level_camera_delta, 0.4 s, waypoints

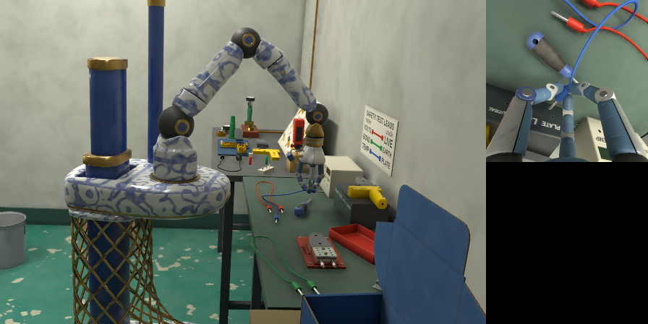R 249 500 1641, -2 100 0, 3 0 100, 11, tips 0 -15 146, 10 7 145, -11 8 145. Base. Camera 573, 1 25 97, 100 -5 0

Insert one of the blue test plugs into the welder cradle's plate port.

R526523509501476499489t500511495i490493494m511492493 B500500500
